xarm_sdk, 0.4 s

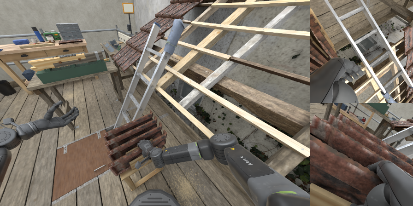R 396 92 679, 11 22 -97, 85 48 21, 48, tips 15 15 125, 21 79 125, 4 78 126, -12 79 121, -27 81 109. L 478 460 1025, 73 -54 42, -41 15 90, 68, tips 15 -6 124, 21 -88 126, 4 -89 125, -12 -89 122, -27 -90 109. Base. Head 0 40. Camera 89 6 1400, 74 0 -67, 0 -100 0
right.set_servo_cartesian([396.1, 92.0, 679.0, 168.0, -7.7, 121.0])
right.set_gripper_position(429)
right.move_thumb(15.4, 15.2, 124.5)
right.move_index(21.2, 78.9, 125.3)
right.move_middle(4.0, 78.4, 125.6)
right.move_ring(-12.4, 79.2, 121.5)
right.move_little(-27.1, 81.4, 109.0)
left.set_servo_cartesian([478.0, 459.6, 1024.7, 64.9, -6.7, 56.5])
left.set_gripper_position(598)
left.move_thumb(15.1, -5.7, 124.4)
left.move_index(21.0, -88.2, 125.7)
left.move_middle(3.8, -88.5, 125.3)
left.move_ring(-12.4, -88.8, 121.6)
left.move_little(-27.2, -90.2, 108.8)
base.move(0.0, 0.0, 0.0)
head.move(0.0, 40.0)

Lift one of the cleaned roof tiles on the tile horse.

right.set_servo_cartesian([395.6, 91.6, 678.3, 168.0, -8.0, 120.8])
right.set_gripper_position(20)
right.move_thumb(20.2, 52.3, 118.0)
right.move_index(21.7, 68.5, 127.2)
right.move_middle(4.0, 65.8, 126.1)
right.move_ring(-12.5, 65.1, 120.9)
right.move_little(-28.4, 70.9, 110.3)
left.set_servo_cartesian([478.1, 459.6, 1024.8, 64.9, -6.7, 56.5])
left.set_gripper_position(602)
left.move_thumb(15.3, -5.8, 124.3)
left.move_index(21.0, -88.3, 125.7)
left.move_middle(3.1, -88.1, 125.3)
left.move_ring(-12.5, -88.4, 121.6)
left.move_little(-27.2, -90.3, 109.2)
